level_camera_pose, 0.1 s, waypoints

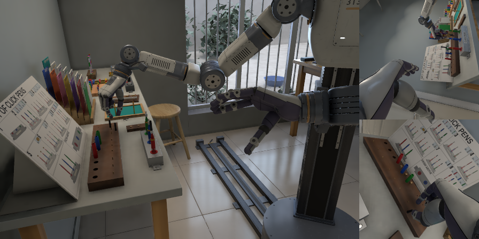R -255 356 913, 0 100 -1, -71 0 -70, 6, tips 15 32 124, 15 62 125, 6 44 74, -10 41 66, -21 39 59. L 105 245 519, -83 52 -19, 47 49 -74, 96, tips 15 12 123, 21 -106 124, 4 -106 125, -13 -107 122, -28 -104 102. Base. Camera 453, -1 39 92, 100 4 0
R436589478500600499429500430006t500500500i500500500m500500500r500500500l500500500 L526561380417552481547549426096t500500500i500500500m500500500r500500500l500500500 B500500500

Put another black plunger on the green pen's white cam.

R435592479500600499429499430005 L526561380417552482547549427096
